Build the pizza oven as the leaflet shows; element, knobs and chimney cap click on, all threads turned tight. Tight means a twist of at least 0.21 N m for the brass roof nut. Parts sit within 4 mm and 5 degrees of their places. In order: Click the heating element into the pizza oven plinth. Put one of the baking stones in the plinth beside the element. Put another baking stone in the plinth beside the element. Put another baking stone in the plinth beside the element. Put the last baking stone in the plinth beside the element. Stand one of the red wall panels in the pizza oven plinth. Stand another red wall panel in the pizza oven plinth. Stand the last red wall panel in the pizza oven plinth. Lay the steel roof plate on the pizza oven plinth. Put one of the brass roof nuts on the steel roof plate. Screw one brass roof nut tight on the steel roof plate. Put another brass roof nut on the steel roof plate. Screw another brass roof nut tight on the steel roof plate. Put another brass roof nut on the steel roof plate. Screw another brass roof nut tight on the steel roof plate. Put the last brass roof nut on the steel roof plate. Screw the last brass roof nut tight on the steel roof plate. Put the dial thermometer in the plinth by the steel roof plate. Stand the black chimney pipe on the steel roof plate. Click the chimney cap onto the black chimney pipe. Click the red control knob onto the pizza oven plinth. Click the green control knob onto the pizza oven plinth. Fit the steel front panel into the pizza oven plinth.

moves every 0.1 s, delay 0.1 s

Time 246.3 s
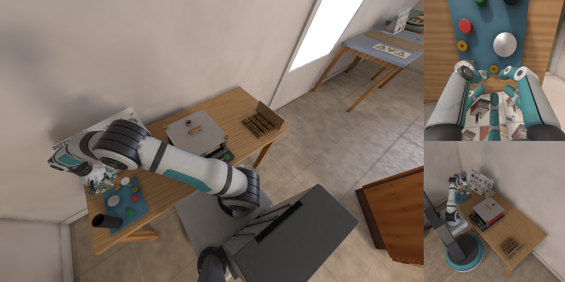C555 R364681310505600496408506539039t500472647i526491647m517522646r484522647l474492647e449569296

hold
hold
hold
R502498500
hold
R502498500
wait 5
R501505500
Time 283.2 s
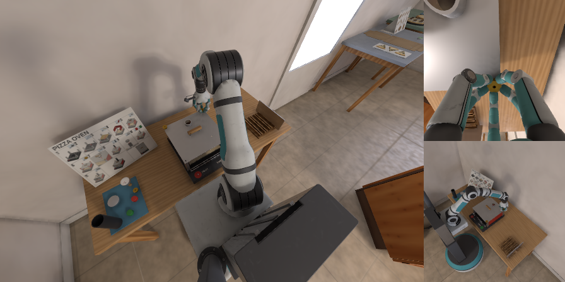C555 R485664428500600500545500589021t500481644i518493644m511515644r488514644l483494644e508551342

R501500500501528500500
R501500500500528500500
R501500500500527500500
R501500500500527500500
R501500500500528500500
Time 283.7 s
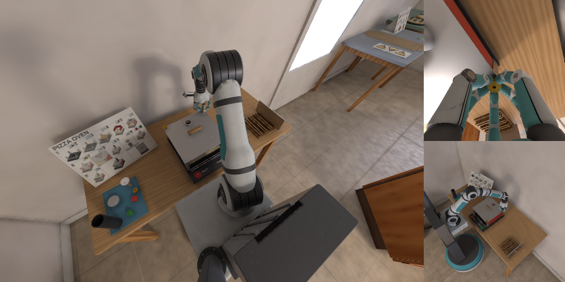C555 R485664428500600500583500556020t500482644i517493644m511514644r489515644l483495644e508551342

R501500500500528500500i479514485m484483486l523504485
R501500500500528500500
R501500500501528500500i479515484m482484485r513480485l524500485
R501500500501527500500
R501500500500521500500i479516484m480486485r510478485l525497485
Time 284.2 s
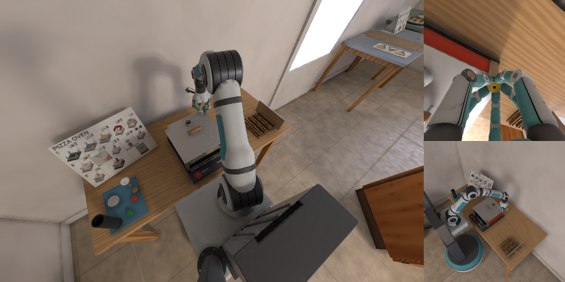C555 R485664428500600500599500514021t500482644i517492644m513512644r492516644l482498644e508551342

R501500500500514501500m478487485r509478485l525496485
R501500500500511501500
R501499499500497500500m477488485r508477485l526495484
hold
Ri478511484m476489485r507477485l524500485
